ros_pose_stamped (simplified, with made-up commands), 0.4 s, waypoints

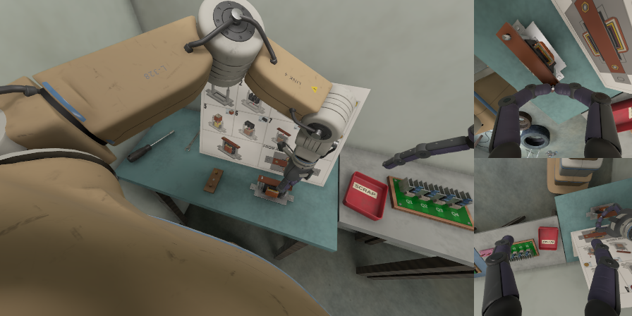R 381 -170 1226, 0 0 -100, 0 100 0, 126, tips 0 -74 146, 0 74 147. L 377 41 984, 0 0 -100, 93 -37 0, 4, tips 0 10 130, 0 -10 131. Base. Head 34 55. Camera 77 39 1497, 48 32 -82, 55 -83 0
right_pose: {position: {x: 0.3812, y: -0.1701, z: 1.2265}, orientation: {x: 0.000, y: -1.000, z: 0.000, w: 0.001}}
right_gripper: {position: 0.1261}
right_thumb: {thumb_x: 0.0000, thumb_y: -0.0744, thumb_z: 0.1461}
right_index: {index_x: 0.0000, index_y: 0.0737, index_z: 0.1467}
left_pose: {position: {x: 0.3768, y: 0.0408, z: 0.9843}, orientation: {x: -0.829, y: -0.560, z: 0.000, w: 0.001}}
left_gripper: {position: 0.0037}
left_thumb: {thumb_x: 0.0000, thumb_y: 0.0103, thumb_z: 0.1302}
left_index: {index_x: 0.0000, index_y: -0.0101, index_z: 0.1309}
base: {forward: 0.0000, left: 0.0000, turn_left: 0.000}
head: {pan: 0.586, tilt: 0.954}

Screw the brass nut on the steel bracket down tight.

right_pose: {position: {x: 0.3812, y: -0.1697, z: 1.2264}, orientation: {x: 0.000, y: -1.000, z: 0.000, w: 0.001}}
right_index: {index_x: 0.0000, index_y: 0.0736, index_z: 0.1468}
left_pose: {position: {x: 0.3762, y: 0.0411, z: 0.9840}, orientation: {x: -0.898, y: -0.440, z: 0.002, w: 0.002}}
left_gripper: {position: 0.0000}
left_thumb: {thumb_x: 0.0000, thumb_y: -0.0068, thumb_z: 0.1171}
left_index: {index_x: 0.0000, index_y: 0.0173, index_z: 0.1087}
head: {pan: 0.585, tilt: 0.954}
